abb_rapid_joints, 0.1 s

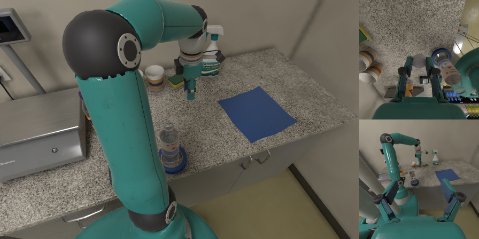R joints 9 -9 111 61 95 82, 311 -111 456, -6 99 -12, 99 5 -12, 96. L joints 46 -6 104 -15 68 133, 263 508 217, 1 1 -100, -9 -100 -1, 31. Torso joints 588. Camera 84 72 659, 20 59 -78, 95 -32 0
T_ROB_R: MoveAbsJ [8.6,-9.1,111.3,60.8,95.4,81.8], vmax, fine, tool0;
T_ROB_R: g_MoveTo 96.0;
T_ROB_L: MoveAbsJ [45.7,-5.9,103.6,-15.2,67.6,132.9], vmax, fine, tool0;
T_ROB_L: g_MoveTo 31.5;
Set_torso [588.4];

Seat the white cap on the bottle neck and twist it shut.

T_ROB_R: MoveAbsJ [8.7,-9.1,111.3,60.8,95.4,81.8], vmax, fine, tool0;
T_ROB_L: MoveAbsJ [44.4,-14.3,109.0,-15.0,71.2,138.8], vmax, fine, tool0;
T_ROB_L: g_MoveTo 20.4;
